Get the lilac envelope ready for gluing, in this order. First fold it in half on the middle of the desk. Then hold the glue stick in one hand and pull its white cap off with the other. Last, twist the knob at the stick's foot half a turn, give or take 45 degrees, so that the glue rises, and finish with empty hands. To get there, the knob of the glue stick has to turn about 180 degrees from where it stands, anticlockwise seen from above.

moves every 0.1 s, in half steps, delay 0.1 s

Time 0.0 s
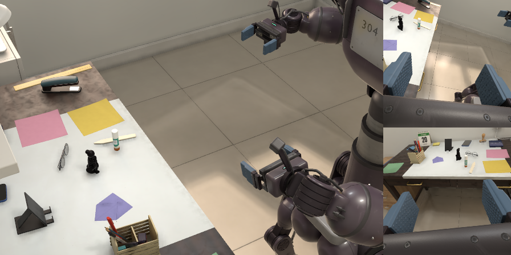C540 R547739638423511437436494577094e668733650 L538719475453522585586489550094e638745443

hold
R495500496
R484500491501500498500
R467498480505498494500
R449498468507498490500
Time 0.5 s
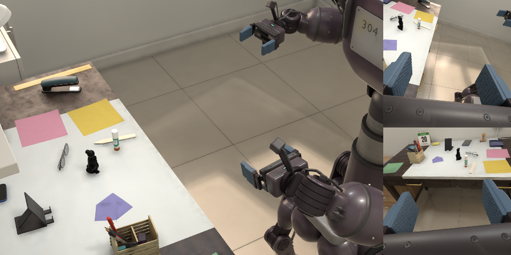C540 R545739636423512437436494577094e667734651 L538719475453522585586489550094e638745443

R433498459508498489500
R422498451510498487500
R418498443513498487500e394498580
R418498440513498487500e385510558
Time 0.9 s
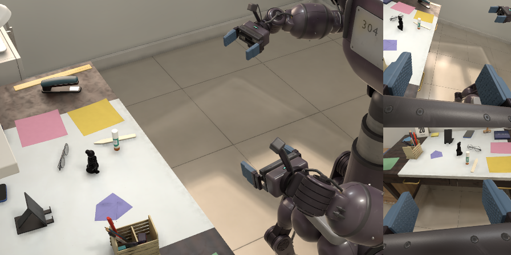C540 R529739627426523437434494575094e653733667 L538719475453522585586489550094e638745443

R420498437511498486500e379528531
R423498436511498486500e376542504
R421498435513498487500e375550485
R424496432513498487500
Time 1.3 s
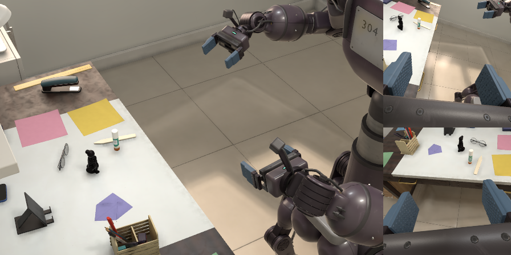C540 R512738613430535438432494573094e627738674 L538719475453522585586489550094e638745443

R426496429513498487500
R427496427513498487500
R429498425511498486500
R430498424511498486500
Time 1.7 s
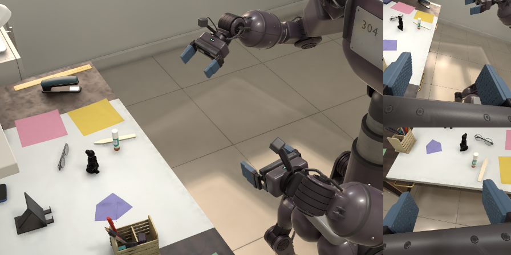C540 R495737597435547441431495572094e598746668 L538719475453522585586489550094e638745443

R431496419513498487500
R432496418513498487500
R434496415513498487500
R436496413513498487500
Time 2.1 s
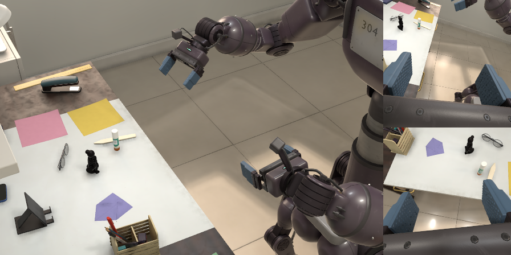C540 R480736579441559445429496571094e571747656 L538719475453522585586489550094e638745443

R437496411513498487500e401482419
R438496410510498487500e408478412
R442494408510498487500e414472412
R443494406510498487500e421466409
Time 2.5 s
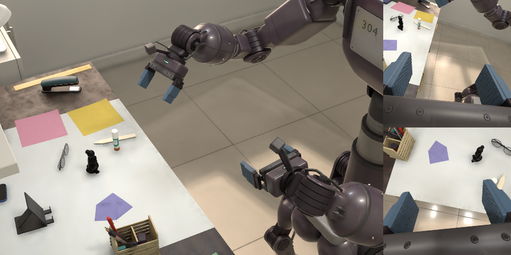C540 R466735560448569449428497569094e549743639 L538719475453522585586489550094e638745443

R444496405511496488500e427462404
R444496405511496488500e434458402
R447496404510498487500e441452400
R448496403510498487500e449446396
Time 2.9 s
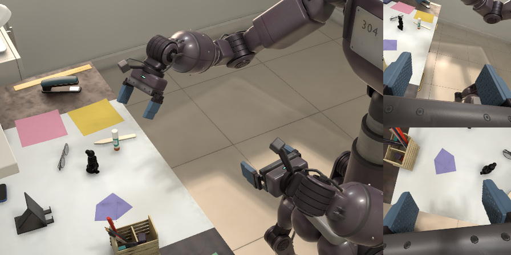C540 R454734539456578455426498568094e533734619 L538719475453522585586489550094e638745443

R452496401510498487500
R454496399508498489500
R460496411509498492500
R469498431508500493500
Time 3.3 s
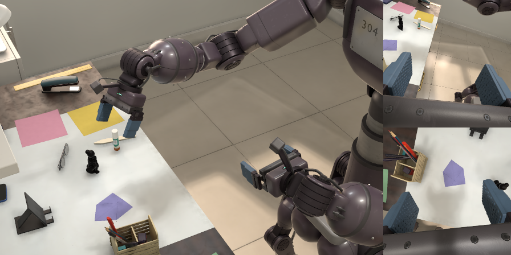C540 R443733518464584460425500566094e522721595 L538719475453522585586489550094e638745443

R481500455504500495500
R491502478
hold
hold
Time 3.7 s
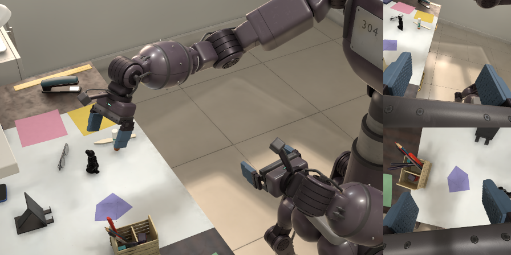C540 R440733509467587463425500566094e520711583 L538719475453522585586489550094e638745443

hold
R498504499 L500504500
R498516499e492508507 L500514500e505506486
R500530500501500498500e485520516 L500526500501500498500e507514478
R500544500e479536521 L498538499e505528474
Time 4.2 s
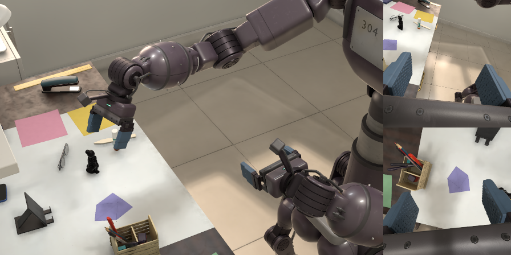C540 R439734509467586462425500566094e519711583 L538720475453522585586489550094e638745443

R500548500e476544522 L497546498e504536475
R502558501500500497500e477550523 L498556499e505540476
R500558500e477548520 L500554500501500498500e505542481
R500552500501500498500e477548517 L500548500e502542481
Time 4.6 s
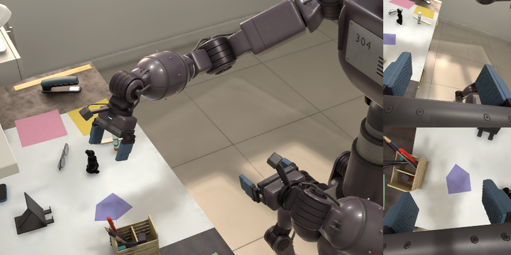C540 R440745509468587463425501566094e515721588 L537731475453522585586488550094e639753437

R500544500e477550517 L500542500e499542482
R500544500e477550517 L500544500e499544482
R500544500e475552516 L500542500e496544482
R500544500501498498500e475552516 L498542499501500498500e497544480
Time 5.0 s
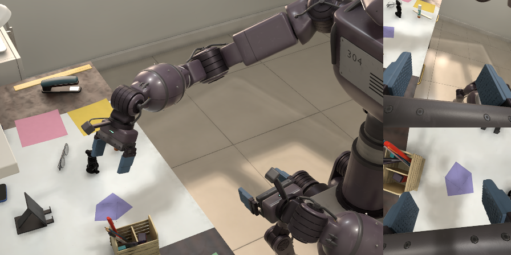C540 R439756510468588464425501567094e510732592 L537742475453522585585487550094e640762433

R500546500e475552516 L498544499e497544480
R500542500e475552516 L500540500e497544480
R500542500e475550516 L500540500e497544480
R500540500e473548515 L500542500e496544482
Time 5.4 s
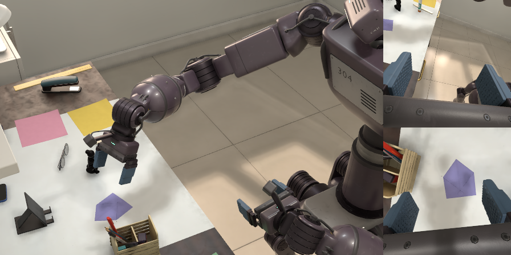C540 R440766509469588464425501566094e504743595 L537751474453522585585486550094e639772429

R502538501e473550515 L500538500e495544481
R500540500e473550515 L502540501e496544479
R500538500e473548512 L502540501e496544479
R500536500e473548512 L500538500e495544481
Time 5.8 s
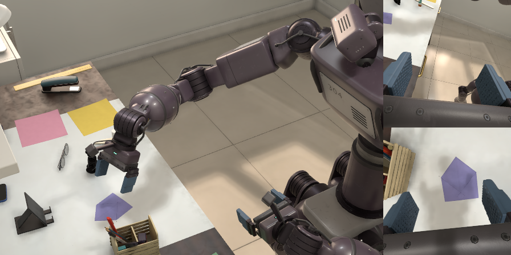C540 R440775509469588464425501566094e498754599 L537760475453522585585486550094e639781425

R500530500e473546512 L500534500e493542480
R500532500e473546512 L502534501499500502500e494540478
R500530500499500502500e473542512 L502532501e494540478
R500522500e473540512 L502528501499500502500e491538476
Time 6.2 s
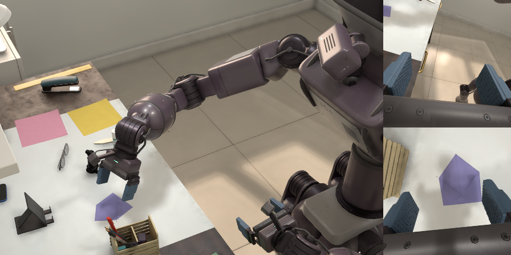C540 R440783509469588464425501566094e493765602 L538768475453523585585486551094e638791420

R500510500499500502500e472534507 L500516500e487532475
R500500500499500502500e481514505 L500506500499500504500e492516481
R498492499499500502500e492496504 L502498501
R500490500
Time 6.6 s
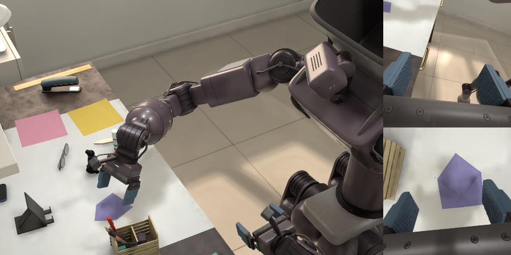C540 R440786509468587463425501566094e487771604 L537772475452522585585488551094e636797415

L500504500
hold
R500506500500500500500
R502500501500500500496
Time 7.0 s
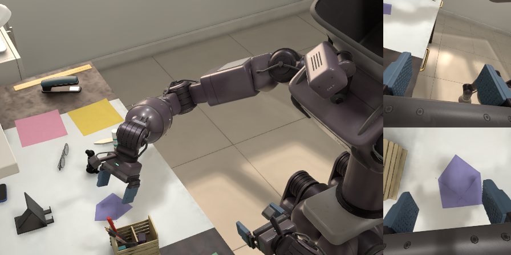C540 R439785509467587463425500566094e487770604 L537772475452522585585489551094e636797415

R499508502505500496500
R496520505509500492492
R497526508515500487500
R497532510522500481496
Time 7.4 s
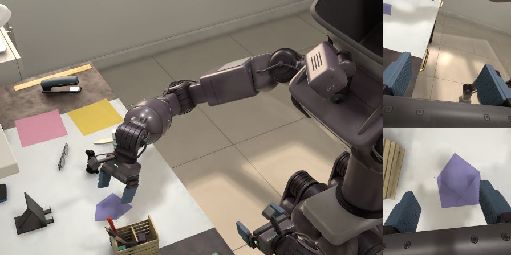C540 R439786510470589465425500566086e487770603 L538771475452522585585489551094e636797415

R494538511524500478500
R494542511527500475496
R495540514529502475500
R496536512527502478500
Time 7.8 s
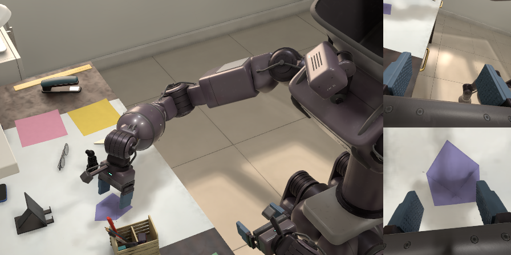C540 R438794512485597482425501566078e485768596 L538771475452522585585489551094e636797415

R497532510522500481500
R497522508515500487500
R498512503508500493500
R499506502504500498500
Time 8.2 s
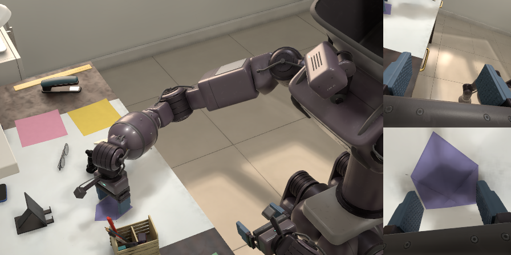C540 R437800515499600498426500567078e483766589 L538771475452522585585489551094e636797415

hold
hold
R500502500
R502504501
R502510501
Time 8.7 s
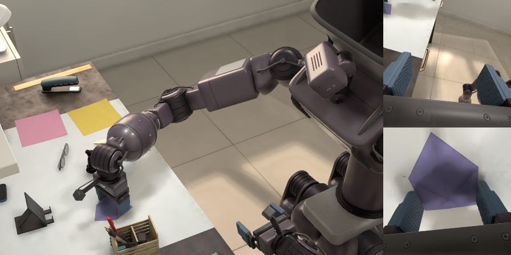C540 R437801515500600500426500567078e483766588 L538771475452522585585489551094e636797415

R500514500
R500512500
R500508500
hold
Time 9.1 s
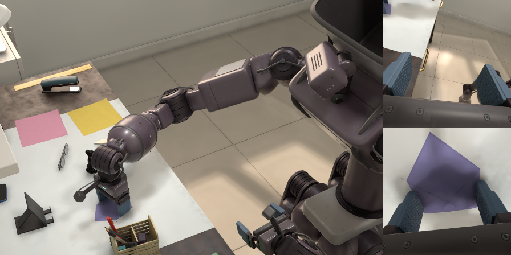C540 R437803515499600500426499567078e484767588 L538771475452522585585489551094e636797415

hold
hold
R500508500500500497494
hold
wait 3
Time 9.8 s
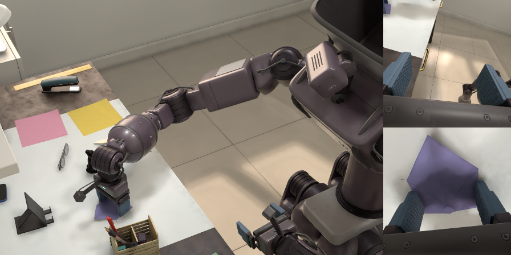C540 R437803515499600500426499567073e484767588 L538772475452522585585489551094e636797416

hold
R502508501500500497494
hold
hold
